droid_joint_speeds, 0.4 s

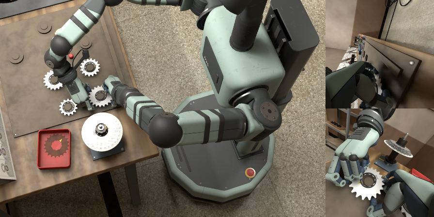R joints 97 24 61 63 49 -57 -115, 503 -111 860, -39 2 -92, 6 100 0, 31, tips 13 10 91, 13 69 91, 5 37 63, -8 34 56. L joints 116 1 45 107 6 11 -90, 440 -106 860, 38 -4 -92, 8 100 -1, 31, tips 13 -10 91, 13 -69 92, 5 -37 62, -8 -34 56. Torso joints 695. Base. Camera 506 592 2453, -13 -35 -93, -95 31 1

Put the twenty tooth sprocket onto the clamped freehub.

[-0.02, -0.02, -0.01, -0.06, 0.00, -0.08, 0.01, 0.63, 0.000, 0.000, 0.000, 0.000, 0.000, 0.000, 0.000, 0.000, 0.000, 0.000, 0.000, 0.000, -0.02, 0.02, -0.01, 0.00, -0.03, 0.02, -0.03, 0.62, 0.000, 0.000, 0.000, 0.000, 0.000, 0.000, 0.000, 0.000, 0.000, 0.000, 0.000, 0.000, 0.004, 0.000, 0.000, 0.000]
